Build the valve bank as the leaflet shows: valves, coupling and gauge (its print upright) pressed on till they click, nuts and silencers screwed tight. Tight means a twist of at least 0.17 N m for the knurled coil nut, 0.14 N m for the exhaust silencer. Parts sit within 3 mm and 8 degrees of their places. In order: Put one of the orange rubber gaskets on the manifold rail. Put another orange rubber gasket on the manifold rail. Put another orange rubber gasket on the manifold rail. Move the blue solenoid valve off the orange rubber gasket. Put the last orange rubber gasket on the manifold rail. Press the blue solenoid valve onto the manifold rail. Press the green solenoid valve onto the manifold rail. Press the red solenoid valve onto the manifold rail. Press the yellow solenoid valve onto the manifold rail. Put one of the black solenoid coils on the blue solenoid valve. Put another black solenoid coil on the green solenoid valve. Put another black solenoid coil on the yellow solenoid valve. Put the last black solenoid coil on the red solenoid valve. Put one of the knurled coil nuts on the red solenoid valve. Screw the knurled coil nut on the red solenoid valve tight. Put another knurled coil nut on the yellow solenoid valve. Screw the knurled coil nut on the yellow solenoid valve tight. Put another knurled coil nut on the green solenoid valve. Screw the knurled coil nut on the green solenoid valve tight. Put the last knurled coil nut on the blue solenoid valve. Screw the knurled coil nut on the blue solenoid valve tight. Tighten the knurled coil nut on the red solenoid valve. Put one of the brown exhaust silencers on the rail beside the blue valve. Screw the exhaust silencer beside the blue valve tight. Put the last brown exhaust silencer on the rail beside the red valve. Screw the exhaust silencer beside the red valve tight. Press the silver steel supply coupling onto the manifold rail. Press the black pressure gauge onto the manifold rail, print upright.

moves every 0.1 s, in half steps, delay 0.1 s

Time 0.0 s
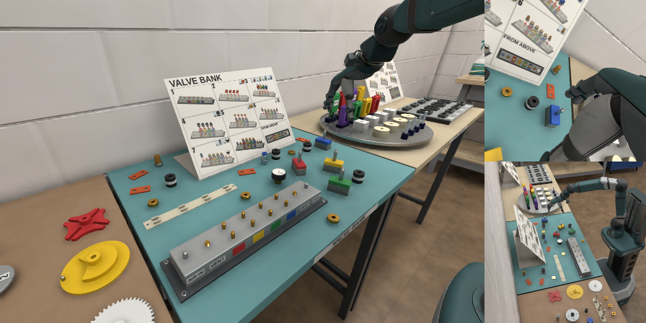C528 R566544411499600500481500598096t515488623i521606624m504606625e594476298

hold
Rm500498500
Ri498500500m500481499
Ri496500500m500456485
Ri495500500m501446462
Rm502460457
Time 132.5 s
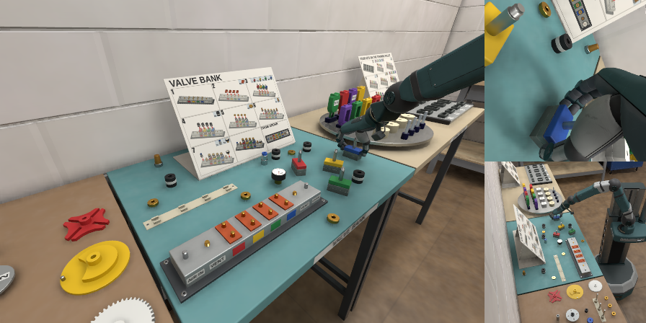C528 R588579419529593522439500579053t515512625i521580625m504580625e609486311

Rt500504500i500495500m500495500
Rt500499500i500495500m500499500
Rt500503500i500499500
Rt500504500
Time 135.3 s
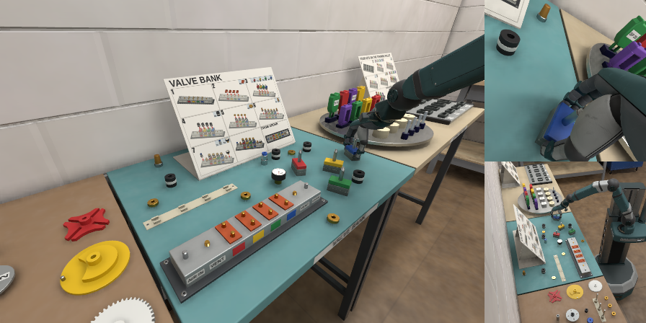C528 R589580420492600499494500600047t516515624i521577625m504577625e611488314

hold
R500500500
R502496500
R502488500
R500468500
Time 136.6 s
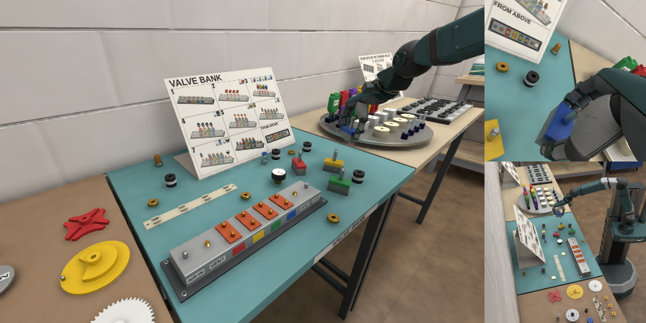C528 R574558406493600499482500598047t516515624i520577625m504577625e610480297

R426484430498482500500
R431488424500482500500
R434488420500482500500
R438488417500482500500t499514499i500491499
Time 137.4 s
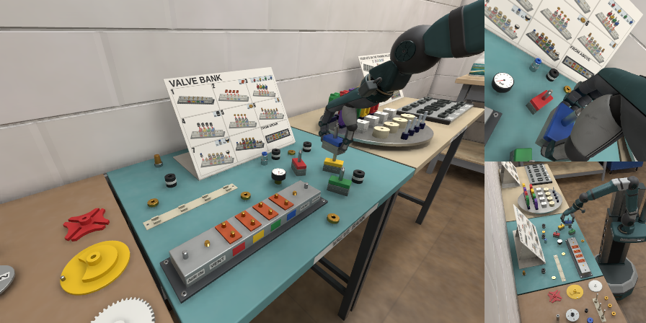C528 R553553378494600497460500592047t514514625i521576626m504577625e612476281

R491498486
hold
hold
Rt501515498i500492499 B501500501
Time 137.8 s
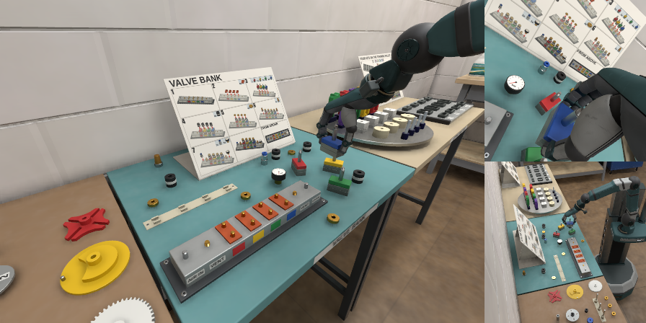C528 R551553375493600496458500591047t514514625i521576626m504577625e613476279

B509500511
B523501529
R493500497502498500500 B537502547
B543502554
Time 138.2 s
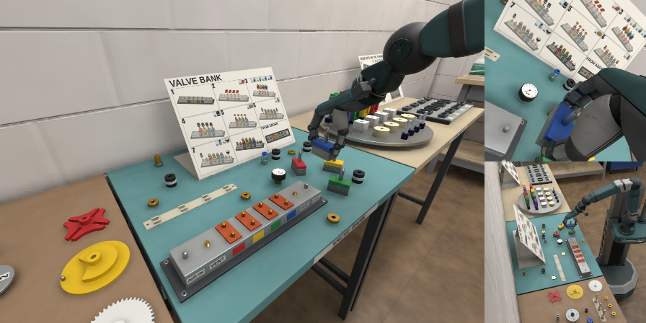C528 R536553366493600496452500588047t515514625i521576626m504577625e605476274

B540502549
B528501537
B513500517
R505498503
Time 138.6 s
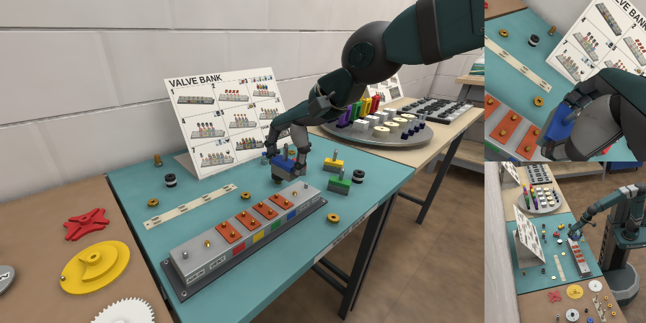C528 R516553349494600496442500582047t515514625i521576626m504577625e595476266

hold
hold
Rt502514498
hold
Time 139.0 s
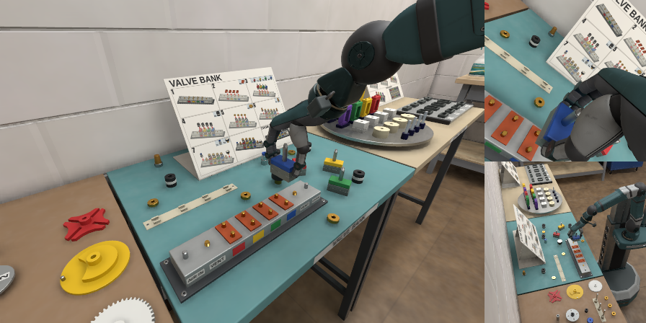C528 R517553350494600496443500582047t515514625i521576626m504577625e595476266

hold
R500504500
R498524500
R498544500
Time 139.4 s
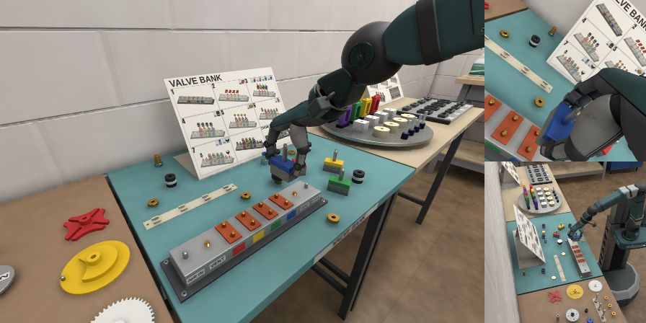C528 R517555350494600496443500582047t516515625i521576626m504577625e595476267

R498548498
R498536498
R500522500
R500514500
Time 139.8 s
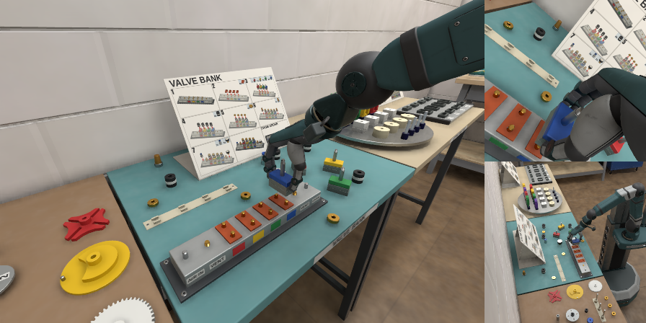C528 R516563350494600496442500582047t516515625i521576626m504577625e593476269

hold
hold
hold
R500508500
R502516502
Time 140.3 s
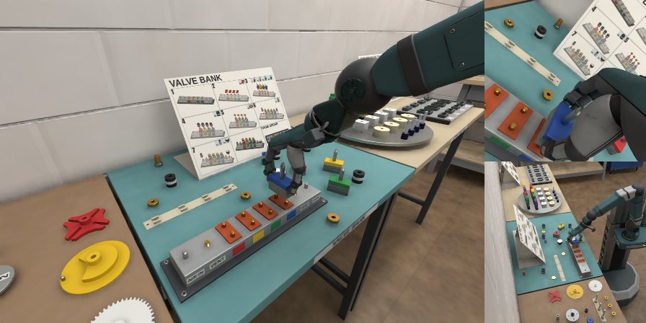C528 R516564350494600496442500582047t516515625i521576626m504577625e592476269

R502518502
R502514500
R500510500
R500508500
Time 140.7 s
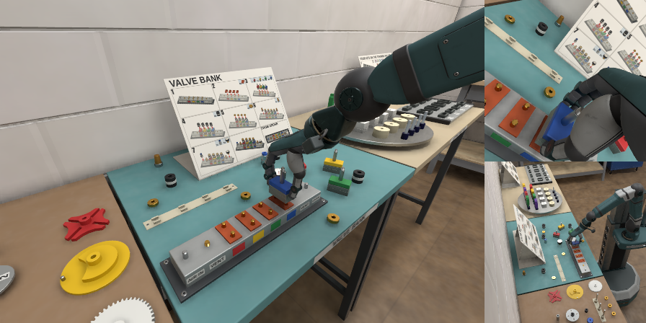C528 R517567350494600496443500582047t516515625i521576626m504577625e591477271

R500508500
R500508500
hold
hold
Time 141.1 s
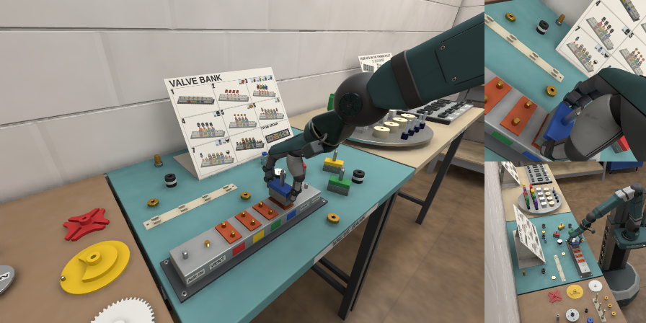C528 R517568350494600496443500582047t516514625i521576626m504577625e591477271

hold
Rt500524495i500486497m500492498
R500504500t502536490i499478494m500487496
R500510500t502537489i499477494
R500516500t502538488i499476493m501486496
